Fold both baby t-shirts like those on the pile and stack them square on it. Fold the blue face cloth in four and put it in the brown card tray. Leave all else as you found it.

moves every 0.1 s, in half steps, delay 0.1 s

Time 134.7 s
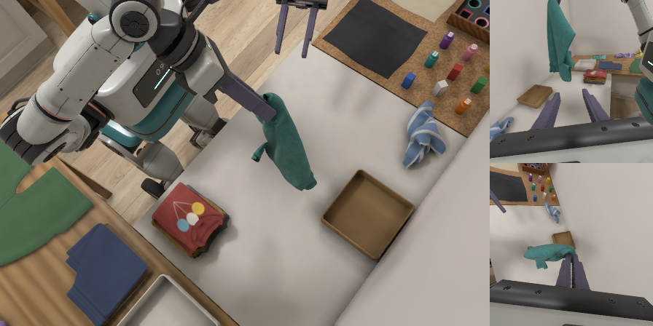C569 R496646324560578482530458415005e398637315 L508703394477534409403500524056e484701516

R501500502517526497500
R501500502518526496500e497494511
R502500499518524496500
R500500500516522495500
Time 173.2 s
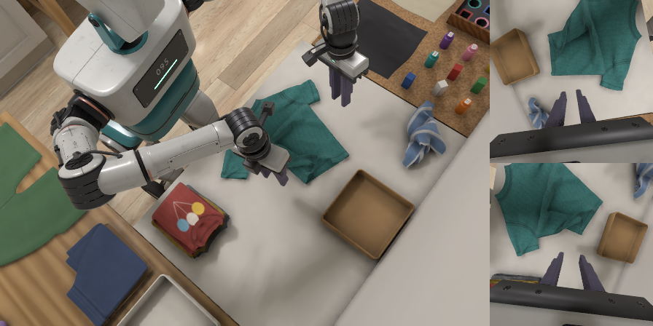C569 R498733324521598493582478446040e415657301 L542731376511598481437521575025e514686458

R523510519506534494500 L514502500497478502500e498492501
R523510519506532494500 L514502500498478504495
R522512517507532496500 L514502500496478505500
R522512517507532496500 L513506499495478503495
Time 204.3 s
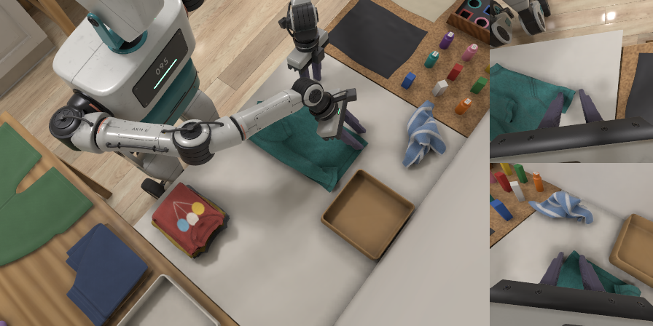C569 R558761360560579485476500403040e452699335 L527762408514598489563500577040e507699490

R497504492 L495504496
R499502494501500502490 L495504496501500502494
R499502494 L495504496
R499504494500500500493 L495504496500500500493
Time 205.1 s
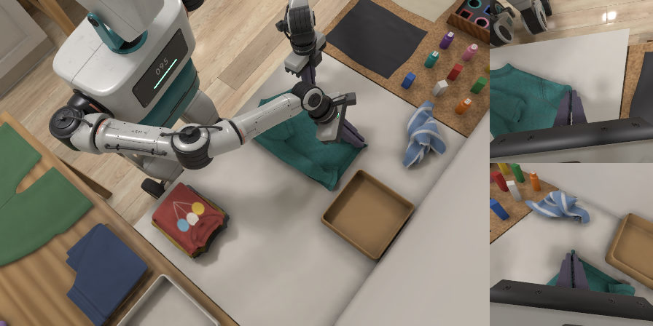C569 R558761357560579485476500403004e451698332 L525762406514598489563500577005e508699488

hold
hold
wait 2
R501496497500502500500 L495486496499500498500
R498490497501504502500 L490468492498500497500
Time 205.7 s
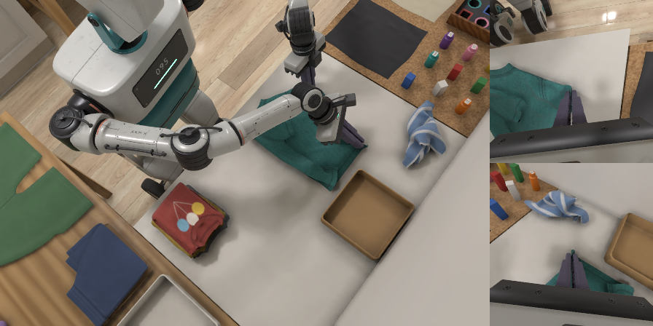C569 R557761356560579485476500403004e451698332 L524762406514598489563500577005e508699488

R497486495501506502500 L486458485497500495500
R497484495 L485460483495500496500
R494486494501504502500 L483464480495500496500
R493488493501506502500 L481466477497500495500
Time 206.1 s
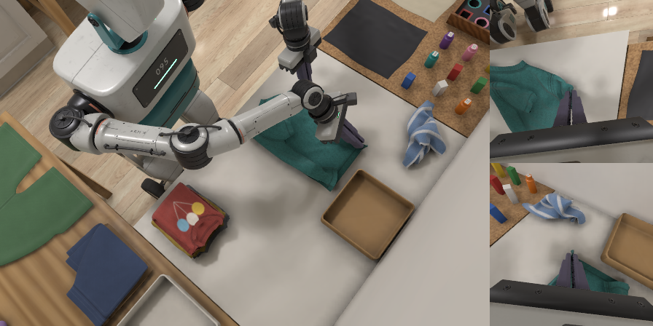C569 R557758355558579483472500404004e451697332 L521753402517597486563500577005e508696487

R495490491501506502500 L478470471497500495500
R494490490499508503500 L473470467495500496500e508478471
R490490487499510503500 L468470463496500498500e509474466
R490490487501510502500 L466474460496500498500
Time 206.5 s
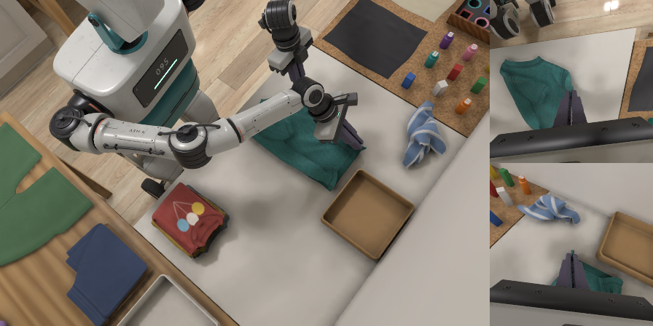C569 R555755353556580480467500406004e451695332 L516746396521596483563500577005e510692482

R491494485502508503500 L464480457497500495500
R489496486500508504500 L464486457497500495500
R489498486502510503500 L465498458495500496500
R489502486501510502500 L468506459496500498500
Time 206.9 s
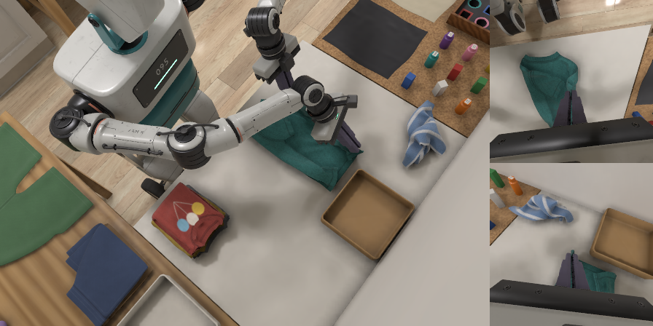C569 R553754350553582478461500408004e451694331 L509743387524595481563500577005e513688472

R491504485499508503500 L469514461496500498500
R491504485502508503500 L470520462496500498500
R490504487502510503500 L469524465496500498500
R490506487501510502500 L472524466498500497500
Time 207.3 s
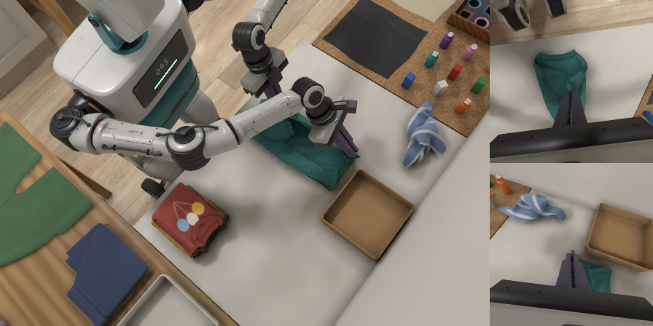C569 R550755347549583475454500411004e450693330 L501746378526594478563500578005e515688462

R491508489501510502500 L477528470498502497500
R493510488501508502500 L480532475e501502467
R492512491499508503500 L482536478497500499500e500506469
R492512491499508503500 L486536481e502516473
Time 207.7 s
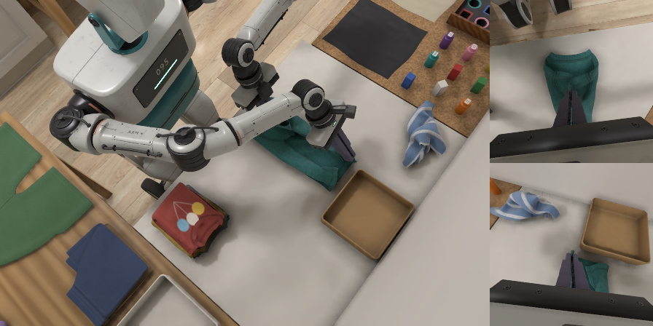C569 R549757344546584472448500415004e450694330 L496752371528593477563500577005e515688452

R495508496501506502500 L491524489499500498500
R499502498
hold
hold
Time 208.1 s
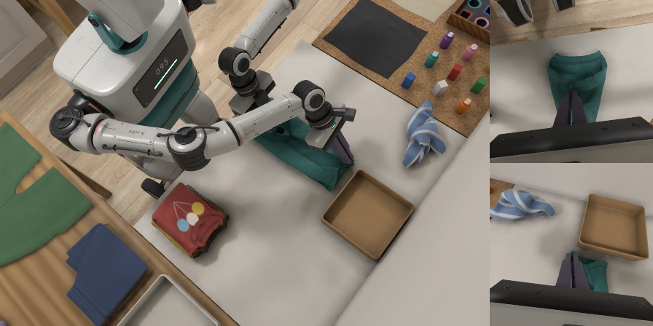C569 R548758344544585471445500416004e451694330 L494757369529593477563500577005e516690448

L500500500
R500500500500500500518 L500500500500500500517
hold
R499498498 L499500498
R496498493 L495500491
R491498489 L489500486
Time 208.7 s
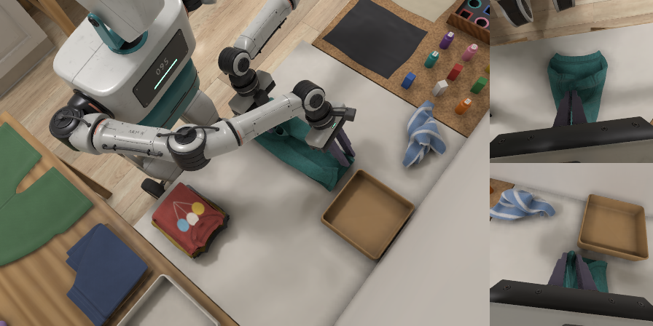C569 R548757343544585471445500416022e450694330 L494757369529593476563500577013e516690448

R488498484 L485500479
R485498483 L481498474
R484498482 L484498477
R484494482 L488494484
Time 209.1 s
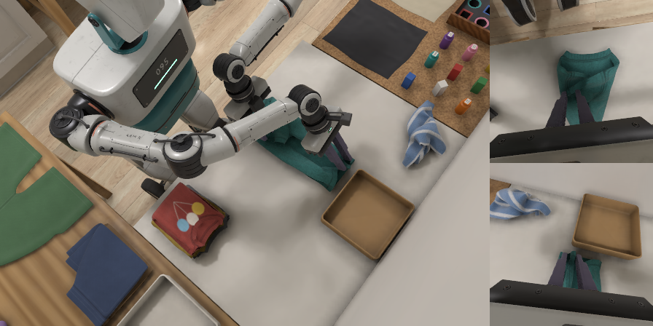C569 R545757340544585471445500416022e449693325 L491756364529593477563500577022e515690442

R484478486 L492480495
R481460493 L497462507
R478438499 L499440517
R479426504 L498430523
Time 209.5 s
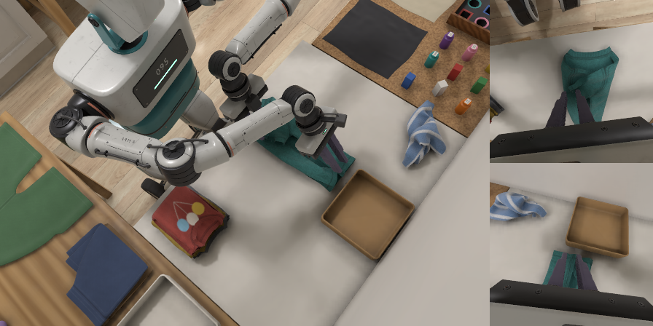C569 R541752337544585471445500416022e446689320 L489752364529593476563500577022e514688440

R485450502 L498454515
R494484501 L500486504
R500502500
L500500500
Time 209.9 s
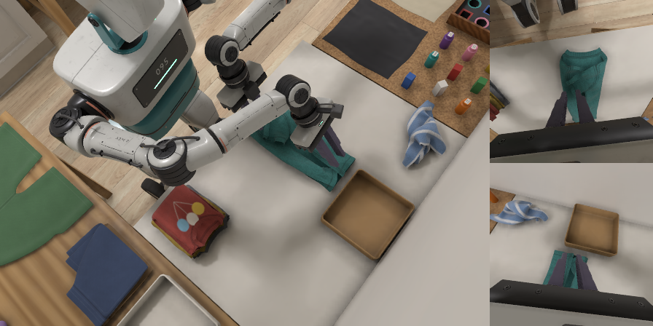C569 R538742338544585471445500416022e444683318 L489742367529593476563500577022e514683443

R496498498500498500504 L500500504498498501504
R473494486499488503500 L508498521494488509500
R449490475501476506508 L517496539491476515508
R438488472501472509500 L518496545488472519500
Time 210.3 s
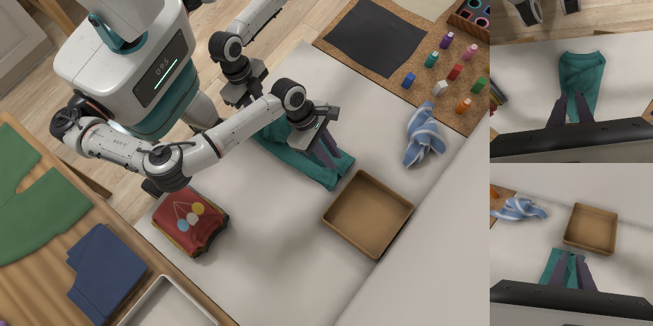C569 R536742337545585472448499414022e442683315 L490742369527593476560503580022e514684447

R439490477501472509511 L518498545488472519512
R440494483501472509500 L518500545489472521500
R440494487501472509503e452490452 L518498541489472521504
R442494494501472509500 L514498538488472519500
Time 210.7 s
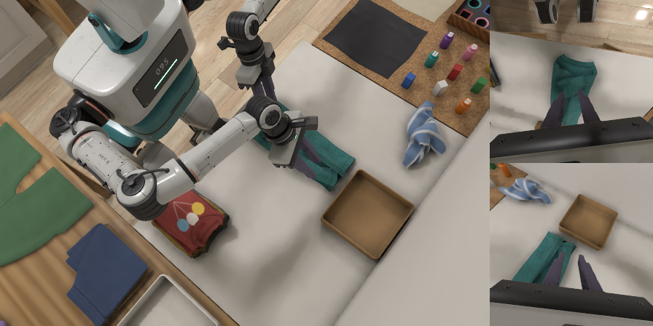C569 R521739331544588484471497404038e431681300 L495741380518594471537520591038e514688464

R444496497501472509504 L511500538488472519504
R447498502502472511500 L511498533488472519500e480510562
R450500507500472512504 L508500528488472519504
R452500511499472510500 L506500525488472519500
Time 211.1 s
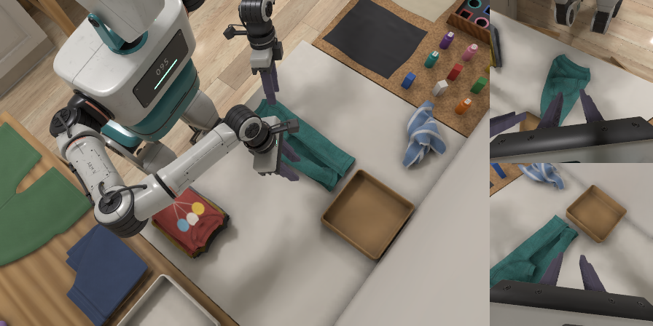C569 R509738331541591493492496400046e421680291 L497741387511593466513533594046e511692480

R454500517501472509505 L502500522491472520504
R457500522501472509500 L499500517491472520500
R459500525501472509500 L497500514489472521500
R460502530499474506500 L495502510493476523500
